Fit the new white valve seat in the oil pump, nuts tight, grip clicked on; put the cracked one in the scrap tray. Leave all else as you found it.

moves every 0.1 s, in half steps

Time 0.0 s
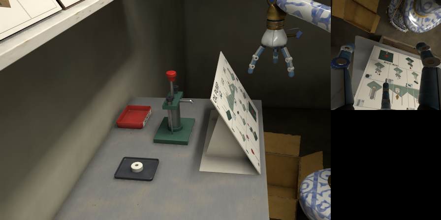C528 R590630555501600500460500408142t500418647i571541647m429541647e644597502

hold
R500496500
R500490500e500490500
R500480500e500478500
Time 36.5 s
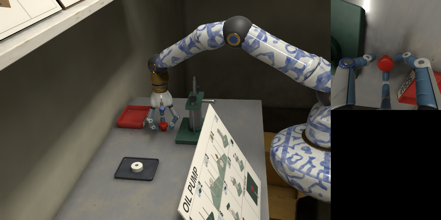C528 R486678547500600500411500545051t500466646i529516646m471517646e549580509

R502450500
R506420501500504500500
R511400505500508500500t500501500i499500500m502499500
R523396512500516500500t500504500i497498500m504498500
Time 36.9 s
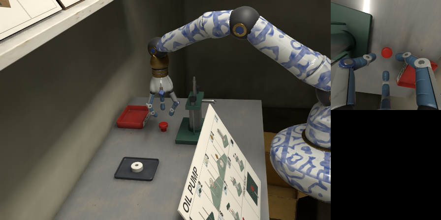C528 R487660548499600500413499549051t500466646i529517646m471517646e553573508

R536400519500526498500
R544408524500534498500i497498500m504498500
R547414526500536498500t500500501i499500500m501499500
R549416525500538498500t500504499i494497498m506496498
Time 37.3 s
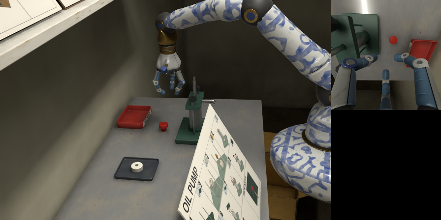C528 R496641552500600500427499568044t500470646i526515646m475515646e561564507

R549416525500538498500t500502500i498499500m501499500
R548418523500536500500t500504499i495497499m506497499
R548420520500536500500t500500501i502501502m498501501
R549434507498538498500t500502500i497499500m503498499
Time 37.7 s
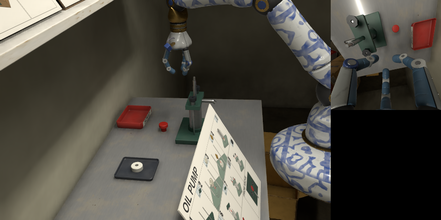C528 R507624557499600501448499585037t500473646i523513646m478513646e569556505

R549452491498538498500t500499501i502501501m497502501
R552472475500536498500
R551492463500534498500
R539528468500528498500
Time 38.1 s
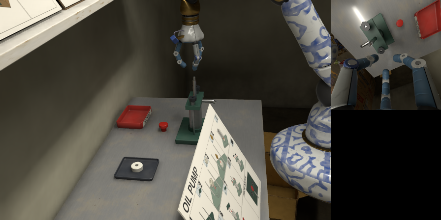C528 R517620551499600500472500596039t500472647i524514646m476514646e579549500

R524562480500518498500
R509574491
R504566498
R500540500e486506497
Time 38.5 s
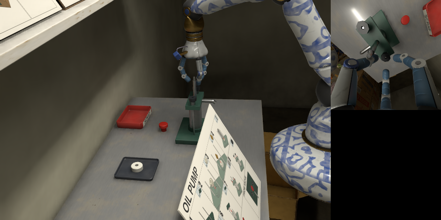C528 R519634549500600500477500597040t500472647i524514646m476514647e579549498

R500514502
R500500500
hold
R500502500
R500514500
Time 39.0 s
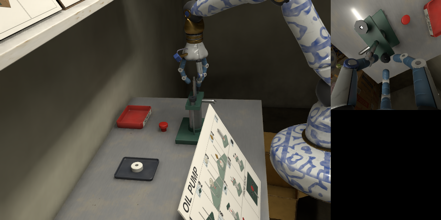C528 R519635549500600500477500597040t500472647i524514646m476514647e578549498

R500526500t500503500i499499500m502499500
R500528500t500508500i494496500m507496500
R502522500t500509500i492496500m508495500
R502512500t500506498i492496497m508495497
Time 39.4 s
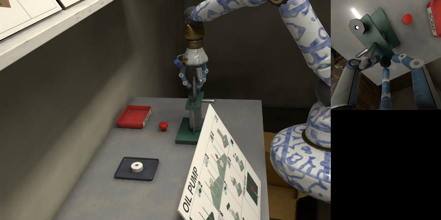C528 R519640549500600500477500597029t500479647i520511647m481511647e577550498

R500504500t500502500i499500500m501499500
Ri499500500m501500500
Rt500510496i489493495m511493495
Rt500518491i478487488m522487487
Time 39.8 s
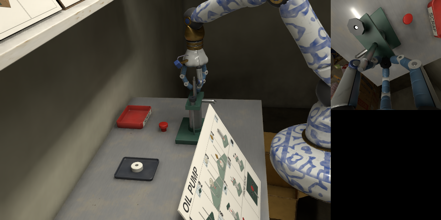C528 R519641549500600500477500597022t500481646i517510646m484510646e576550498

Ri480488489m520488488
Rt500516492i482489489
Ri483489490
R500498500500498500500
R500498500500470500500
R500498500500438500500
